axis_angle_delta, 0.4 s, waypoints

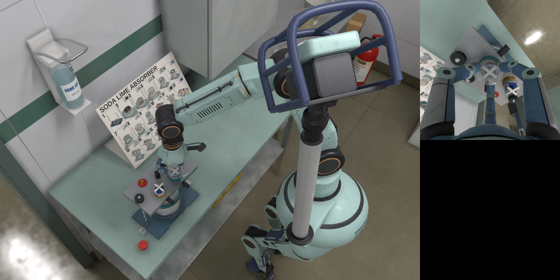R 320 335 251, 0 0 -100, -26 96 0, 41, tips 0 -27 145, 23 13 146, -26 17 146. Base. Camera -167 767 1283, 37 -47 -80, -78 -62 0

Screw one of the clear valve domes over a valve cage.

position: 0.0 0.2 0.0; rotation: 0.00 0.00 -1.00 50.4; gripper: 2.6; thumb: 0.0 3.2 -1.7; index: -3.9 -2.2 -2.9; middle: 3.9 -2.4 -2.7
base: 0.0 0.0 0.0
